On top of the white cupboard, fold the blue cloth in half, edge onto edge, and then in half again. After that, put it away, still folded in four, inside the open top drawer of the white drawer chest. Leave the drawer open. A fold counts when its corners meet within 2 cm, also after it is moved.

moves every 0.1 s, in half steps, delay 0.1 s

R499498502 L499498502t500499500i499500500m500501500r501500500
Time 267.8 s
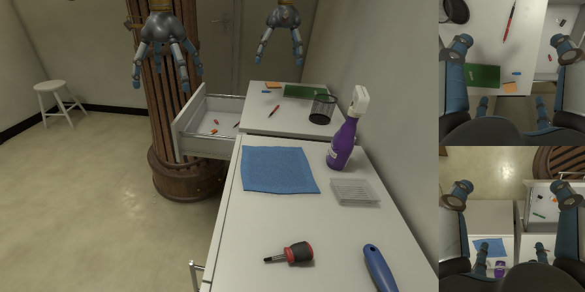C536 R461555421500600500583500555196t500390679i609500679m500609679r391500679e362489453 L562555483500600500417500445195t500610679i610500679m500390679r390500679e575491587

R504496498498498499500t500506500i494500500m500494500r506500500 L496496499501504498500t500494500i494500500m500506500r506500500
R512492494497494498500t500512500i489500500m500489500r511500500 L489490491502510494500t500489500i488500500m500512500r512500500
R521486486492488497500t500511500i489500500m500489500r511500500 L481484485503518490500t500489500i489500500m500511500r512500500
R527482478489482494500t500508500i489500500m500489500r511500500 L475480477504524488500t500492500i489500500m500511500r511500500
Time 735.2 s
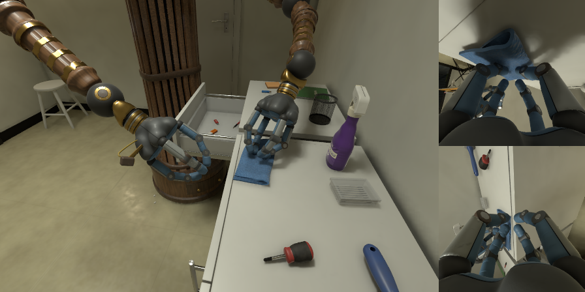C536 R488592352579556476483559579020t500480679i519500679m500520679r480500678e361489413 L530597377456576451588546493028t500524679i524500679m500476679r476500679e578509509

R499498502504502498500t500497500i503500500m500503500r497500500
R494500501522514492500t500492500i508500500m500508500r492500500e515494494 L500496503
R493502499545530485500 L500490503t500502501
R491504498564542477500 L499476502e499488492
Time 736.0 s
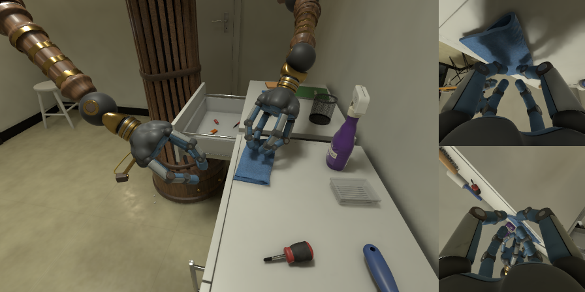C536 R485594351582552477528499596036t500472679i527500679m500527679r473500678e363487412 L530592375460576450589546499030t500526679i526501679m500476679r476500679e579503507

R490506497571546474500 L490496477507464495500e458430444
R490506500572544473500 L492506478505466497500e451454449
R491506505578544469500 L494518482504472498500e449476455
R492506507582544468500 L497522490503482500500e462502470
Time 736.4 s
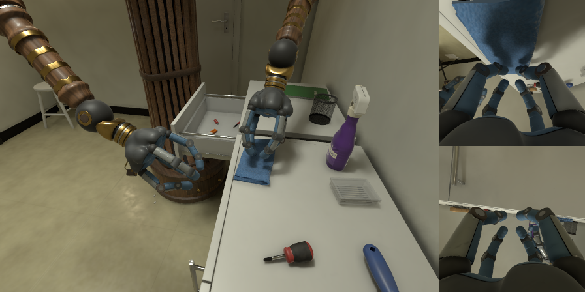C536 R482596350585547475551441563036t500472679i527500679m500528679r473500679e366486411 L528593369477580445587543525029t500524679i525500679m500476679r476500679e572486496

R493508509583542466500 L498520499e478520485
R494508511581540465500 L499514504e488522493
R494508511581540465500e497536508 Le494518495
R491508511580540466500e467562520 L493500505
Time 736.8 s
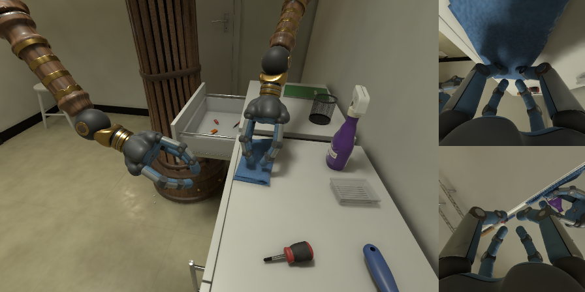C536 R480598351588540475540408496036t500472679i527500679m500528679r473500679e369487410 L528598367481581444585542533028t500524679i524500679m500476679r476500679e567486493

R491508511578540465500e444578535 L486500504500504500500t500501500i500501500
R494506511581538465500e461568530 L479500504498508499500
R496508512582536463500e492538514 L478500505500510500500
R500508513584532462500e517518498 L476500504500510500500i501500500
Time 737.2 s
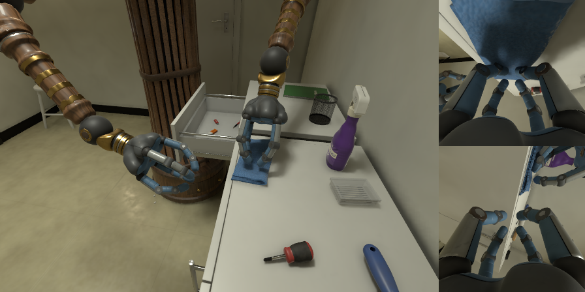C536 R479600353590533470505425434036t500472679i527500679m500528679r473500679e358500417 L525598367480581444586542530028t500523678i523500679m500476679r476500679e567486492

R505510517588528460500e521516496 L479500504500508500500
R502510517586528458500e520518498 L479500504500508500500
R500508516583528459500 L476498504500508500500i502500501
R502508517582526460500e494544518 L476498504499508502500i503500501
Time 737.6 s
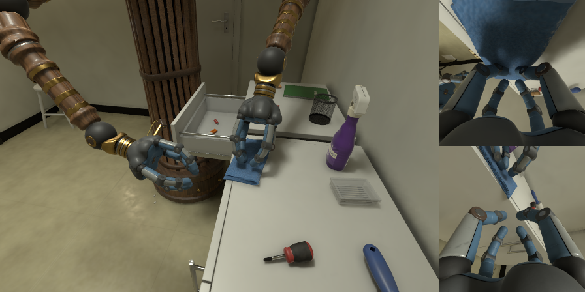C536 R479602356591525467470485406036t500472679i527500679m500528679r473500679e360504417 L521598368477581446588541524028t500523678i522500678m500476679r476500679e566489492

R504508518584526462500e465572541 L478500505499508502500
R502508517577526464500e460580550 L485498503500506500500
R500504513563522468500e481554534 L490498503t500502501
R501502508545514479500e501526511
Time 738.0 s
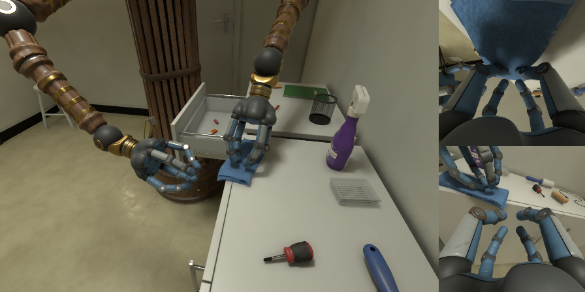C536 R480604359591519462458551425036t500472679i527500679m500528679r473500679e353516425 L516598368474581447589542520028t500523678i523500678m500476679r476500679e565490492

R503500505520506490500 Li502500501
hold
hold
Lt500502501
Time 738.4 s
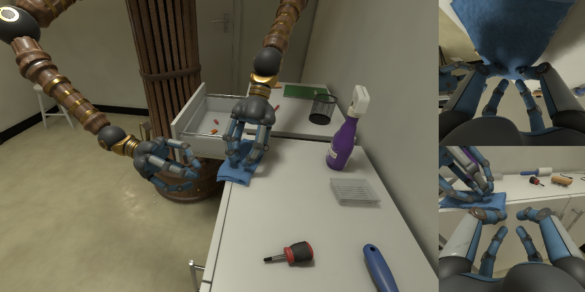C536 R480605359590518460460569440036t500472679i527500679m500528679r473500679e352519427 L516598368474581448589542519028t500523678i524500679m500476679r476500679e565491492

R503498505t500495500i505500500m500505500r495500500 L499498504
R513500513500502500500t500489500i511500500m500511500r489500500 L499494504
R522500520t500487500i514500500m500513500r486500500 L500484503i502500502
R525500523500502500500m500510500 L501472506
R524500521500504500500 L506468515i500500501
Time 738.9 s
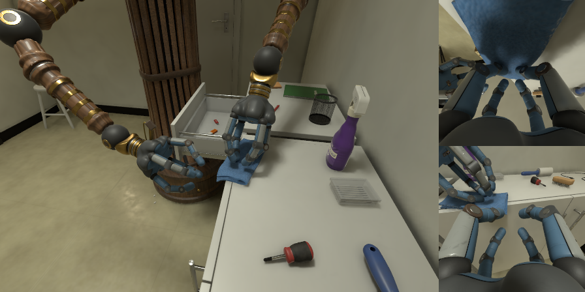C536 R483605361590518460459570441055t500462679i537500679m500537679r463500678e352522429 L516597368474581448589542519029t500525679i525500679m500476679r476500679e566490492

R523502523 L513478528t500499500i498500499
R525502523497502500500e510526510 L520488539503500500500
R528500517498504499500e514526508 L522494543
R529500512e518526506 L524496544503500500500e524484519
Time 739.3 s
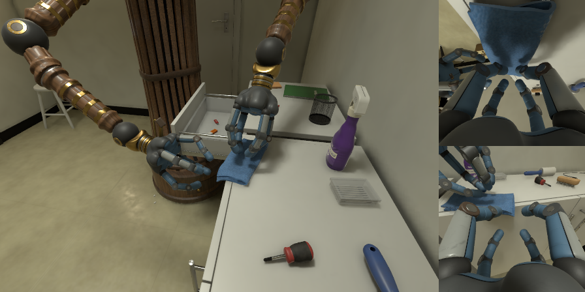C536 R488606365589518457458569441064t500458679i542500679m500542679r458500678e352528432 L519592373474581448589541520029t500524679i524500680m500476679r476500679e571484495

R530500504e523518500 L522498543
R529498495e529510492 L517504539501500498500
R529498492e531506489 L514518531
R526498490e530504488 L508524522503500500500
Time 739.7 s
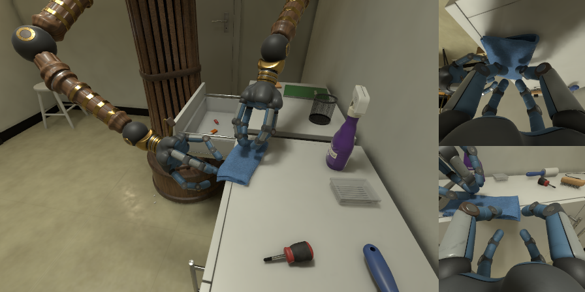C536 R495606366588517457458570442064t500458679i542500679m500542679r458500678e356533433 L524593382475582449589540520028t500524679i524500679m500476679r476500679e577479499

R525498491e530504488 L503524512
R518498494e525504491 L501516506
R508498499e515502494
Re508500496
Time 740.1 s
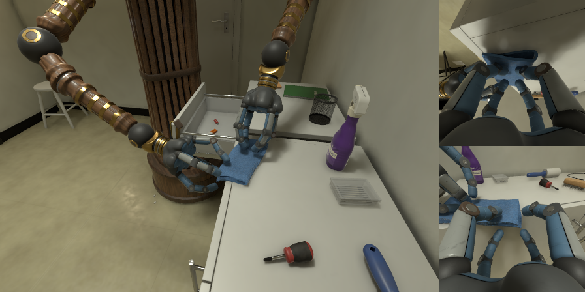C536 R500607363588517457458570442064t500458679i542500679m500542679r458500678e361533431 L525598384475583450589540521028t500524679i524500679m500476679r476500679e577481500

Lt500501500i500501500
hold
Rt500505500i495500500m500495500r504500500
hold
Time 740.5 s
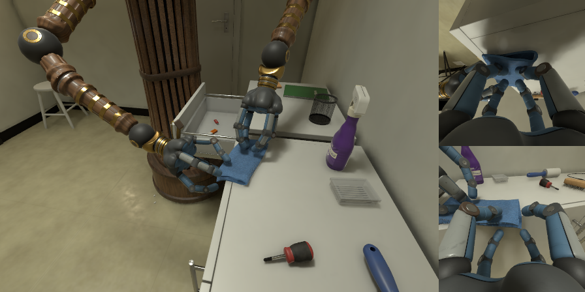C536 R500607363588517456458570442064t500458679i542500679m500542679r458500678e361534431 L525598384475583450589540521028t500523679i523499679m500476679r476500679e577482500

Rt500505500i495500500m500495500r504500500 Li501501500
Rt500505500i495500500m500495500r504500500
Rt500505500i495500500m500495500r504500500
Rt500505500i495500500m500495500r504500500
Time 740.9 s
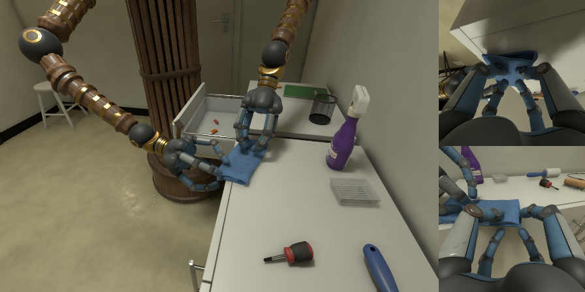C536 R500607363588517456458570442050t500466679i536500679m500535679r463500679e361534431 L525598384475583450589540521028t500523679i523500679m500476679r476500679e577482500

Rt500505500i495500500m500495500r504500500
Rt500505500i495500500m500495500r504500500 Lt500502501
Rt500505500i495500500m500494500r504500500 Li501502500
Rt500505500i495500500m500494500r504500500
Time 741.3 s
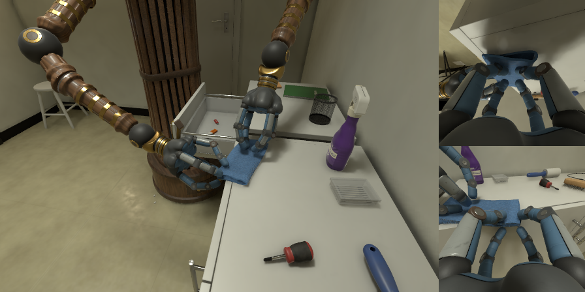C536 R500607363588517456458570442038t500472679i530500679m500529679r468500679e361534431 L525598384475583450589540521028t500524679i523500679m500476679r476500679e577482500

Rt500505500i495500500m500494500r504500500
Rt500505500i495500500m500494500r505500500
Rt500505500i495500500m500494499r505500500
Rt500506500i494500500m500494499r505500500
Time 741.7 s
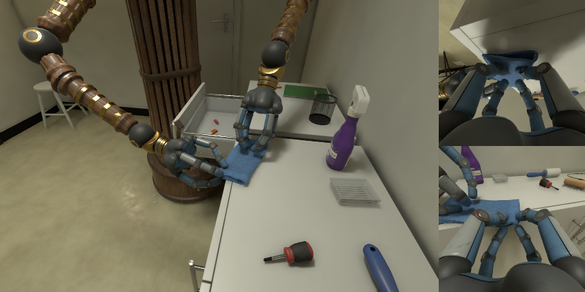C536 R500607363588517456458570442025t500478679i524500679m500522679r473500679e361534431 L525598384475583450589540521028t500524679i524501678m500476679r476500679e577482500

Rt500506500i494500500m500494500r505500500 Li502500501
Rt500507499i494500499m500495500r505500500
Rt500507499i494500499m500494500r505500500
Rt500503498i494500499m500493499r505500499
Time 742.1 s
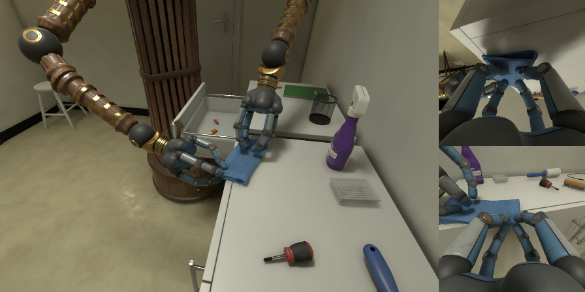C536 R500606363588517456458570442015t500482680i518500679m500517680r478500679e361534431 L525598384475583450589540521028t500524679i524500678m500476679r476500679e577482500

R502498501t500502498i493500499m500493499r506500499
Ri493500499m500492499r506500500
Ri497500499m501491499r506500500
Rm501489500r507499499
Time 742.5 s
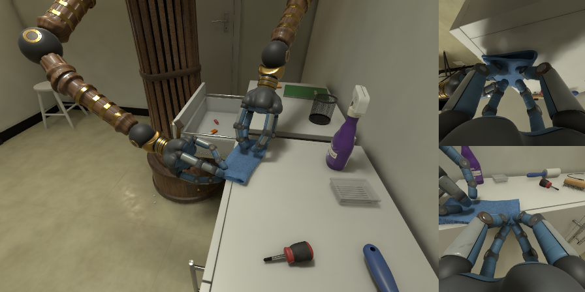C536 R500606363588517456458570442012t500482680i516499681m499514682r481501680e361534431 L525598384475583450589540521028t500524679i524500679m500476679r476500679e577482500

Rr509499498
Rt500502499m501495496r510500498
Rt500507497i488501494m500486493r512500494 Li502502502
Rt500519489i470501482m500467480r528500481
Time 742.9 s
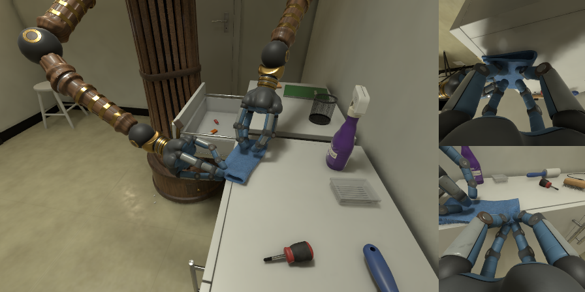C536 R500606363588517456458570442008t500482680i517499681m500510683r484500682e361534431 L525598384475583450589540521028t500524679i524500679m500476679r476500679e577482500

Rt500529481i457501468m500452465r542500466
Rt500532477i453502461m501448457r545499461
Ri454502462
Rt500531478r543499463 Li502502500
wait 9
R504496501
hold
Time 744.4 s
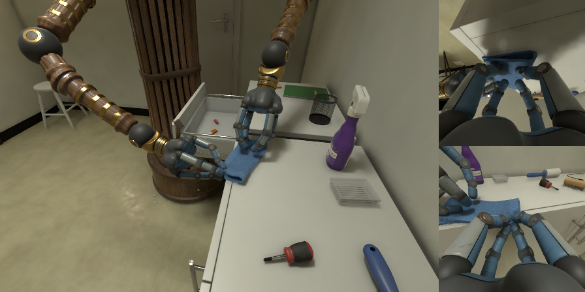C536 R500606363588517456458570442003t500484679i515498680m500506682r487501679e361534431 L525598384475583450589540521028t500524679i524500679m500476679r476500679e577482500

R504494501
R506494499
R506494499
hold
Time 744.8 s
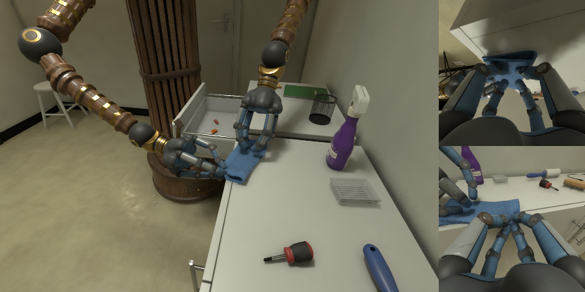C536 R500606363588517456458570442003t500484679i515498680m500506682r487501679e361533431 L525598384475583450589540521028t500524679i524500679m500476679r476500679e577482500

R507494501
hold
hold
R507496501
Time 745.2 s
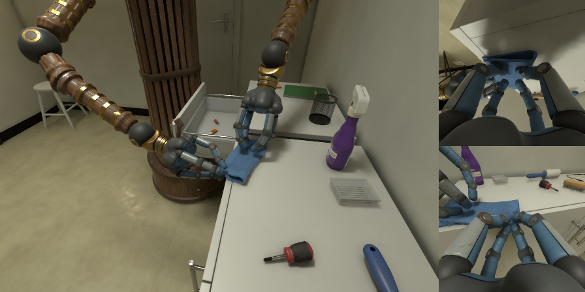C536 R500605363588518456458570442003t500484679i515498680m500506682r487501679e360533431 L525598384475583450589540521028t500524679i524500679m500476679r476500679e577482500

R506494502
R506494502499500502500
R507492501492500504500
R502490501487498507500
R500486503481496508500 Lt500502501
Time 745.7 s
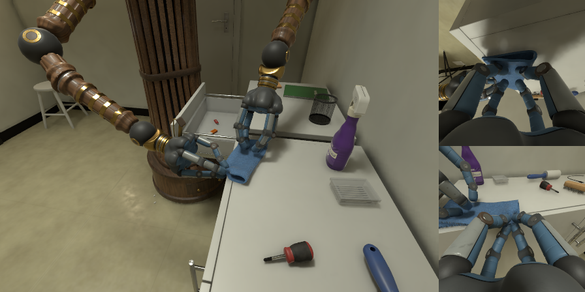C536 R501605363588518456457567440002t500484679i515498680m500506682r488501679e360534432 L525598384475583450589540521028t500524679i524500679m500476679r476500679e577482500

R502484504476494511500
R502482507470494515500e496504505 Li501501500
R502480507468494515500
R502480507468494515500
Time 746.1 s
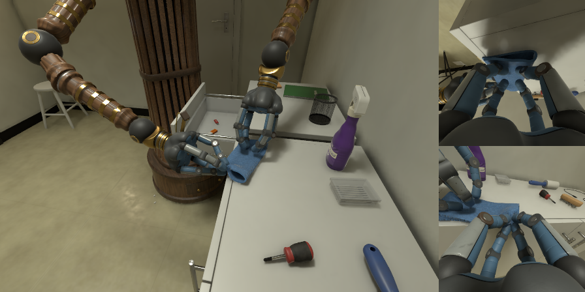C536 R501602363588518456454551428002t500485679i514499680m499506682r488501679e358535434 L525598384475583450589540521028t500524679i524501679m500476679r476500679e577482500

R503480510469494516500 Li501500501
R504482508470494515500
R505482509470492515500 Lt500501500
R504482511468492515500
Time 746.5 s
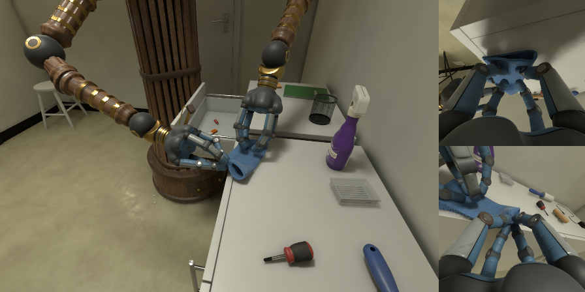C536 R502598364588519456453527416002t500485679i514499680m499506682r487501679e356540439 L525598384475583450589540521028t500524679i524501679m500476679r476500679e577482500

R506484512468494515500
R506482512469494516500
R506484512474494513500
hold
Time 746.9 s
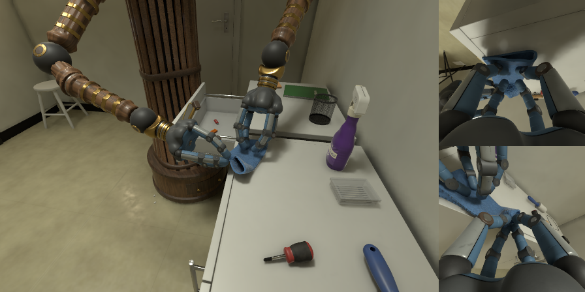C536 R503595366588520456456500410002t500485679i514500680m499506682r487501679e355547446 L525598384475583450589540521028t500524679i524500679m500476679r476500679e577482500

hold
R500498503500500500500
Lt500501501i502500500
hold
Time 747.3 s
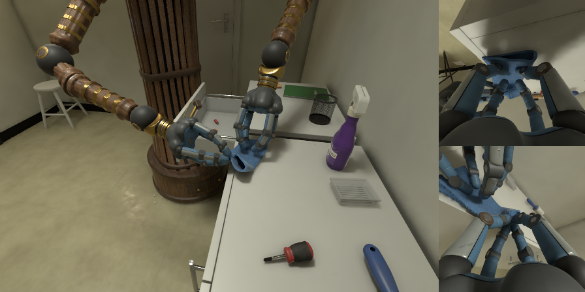C536 R503594366588519457457494410002t500485679i514500680m499506682r487501679e355548447 L525598384475583450589540521028t500524679i524500679m500476679r476500679e577482500

hold
R503496505495498503500
R505492509489498507500 Li501499501
R506490512488498509500 L498494503
R504490514487498507500 L501484506
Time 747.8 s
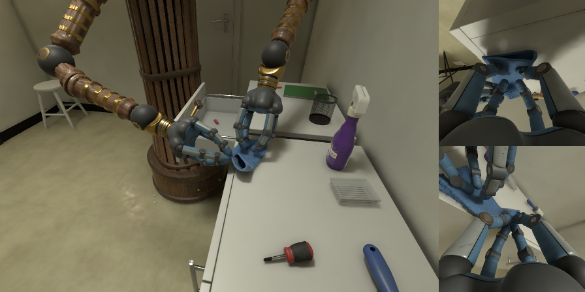C536 R504593367588520457458489410002t500485679i514500680m498506682r487501679e355550450 L525598384475583450589540521028t500524679i524500678m500476679r476500679e577482500

R508486516483496509500 L509470512i501500501
R508484519477494513500 L518456519i500501500
R510484523472492516500 L528444532496500502500t500499500i499501500e534462532
R511484521471492518500e512518517 L536440538493498502500t500499499i499500499
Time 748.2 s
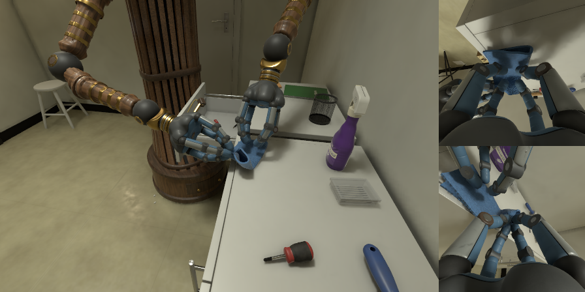C536 R505591370588521457462474411002t500485679i513500679m498506682r487500679e357556456 L527592386475583450589540521029t500525679i525500680m500476679r476500679e580477503

R511484521472494516500e512522517 L539440541492496504500
R511486521472492516500e510516510 L536444541492496504500
R510488520471492518500e508504503 L533446536492496504500
R510492520471492518500e506502499 L526456531495498503500
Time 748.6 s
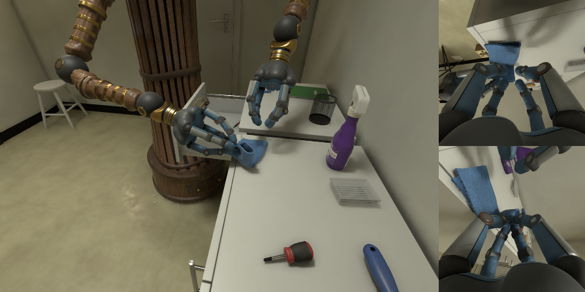C536 R507588374587524457472451417002t500485678i513500679m498506682r487500679e358560460 L535579394475579444588543521028t500524679i524500679m500476679r476500679e589465513

R510492520471490518500 L520468526495498503500
R510496520474490517500 L512476520
R508498519474492517500 L506488512
R508498519471490518500i458497464
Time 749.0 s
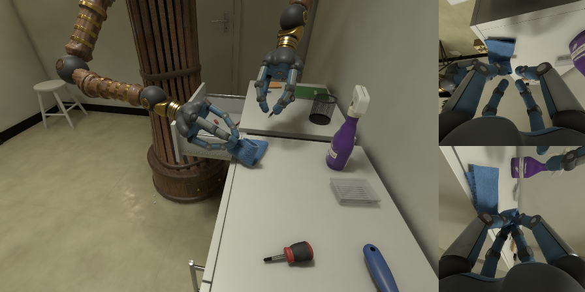C536 R509587378586526457486431429002t500485678i512503679m498506682r487500679e358560461 L540571399474577441587545521028t500524679i524500679m500476679r476500679e594460521

R508498516471490518500
R508498516474490517500 L499498502
R506498518474490517500
R506498518472490519500
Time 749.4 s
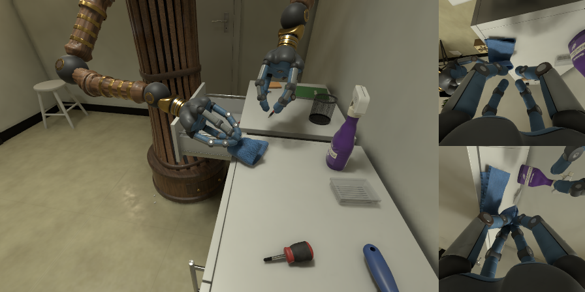C536 R511587381586529458501417445002t500485678i511503678m498506682r487500679e358560460 L541571399474577441587545521028t500524679i524500679m500476679r476500679e595460521

R508500516472490519500
R506500515472488519500
R506500515474488517500
R506500515475490519500
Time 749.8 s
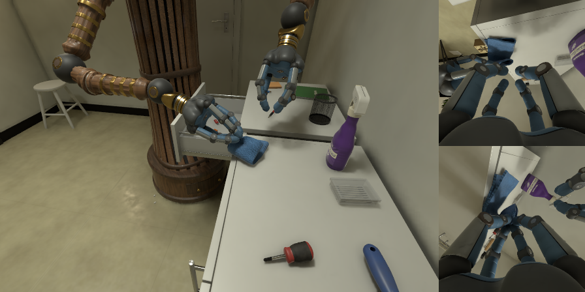C536 R513588385585533458518408465002t500485678i511503678m498506682r487500679e358557457 L541571399474577441587545521028t500524679i524500679m500476679r476500679e595460521

R504500511480492515500
R502498507485492509500
hold
R502498504498498503500
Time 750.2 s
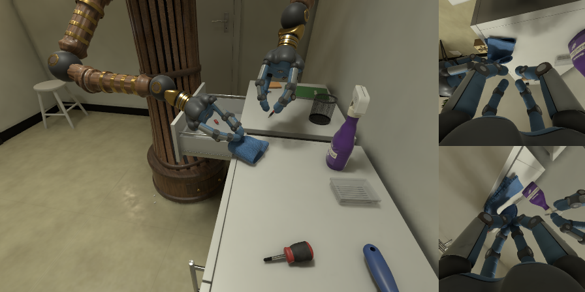C536 R514588386584535458530407481002t500485678i511504678m497506682r487500680e357555453 L541571399474577441587545521028t500524679i524500679m500476679r476500679e594460521

R500498503499500502500
hold
R499498502501500498500
R500492497509502495500
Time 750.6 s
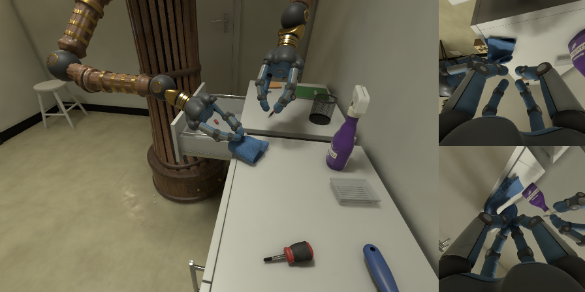C536 R514588387584536458531407482002t500485678i511504678m497506682r487500680e357554453 L541571399474577441587545521028t500524679i524500679m500476679r476500679e595460521

R501484493516506490500
R500480487520508485500
R498478486522508485500
R498476486524508483500
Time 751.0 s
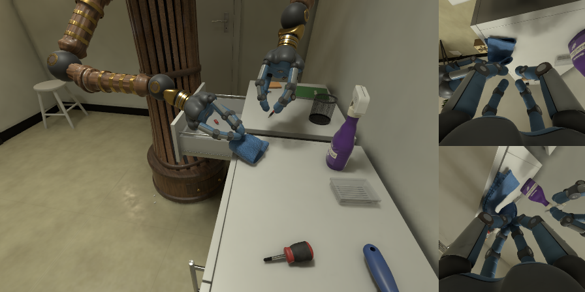C536 R514585385585534459523407471002t500485678i511503678m498506682r487500679e358555453 L541571399474577441587545521028t500524679i524500679m500476679r476500679e595460521

R500476487524508483500
R500476484524508483500
R501474483524508483500
R502468478523506480500
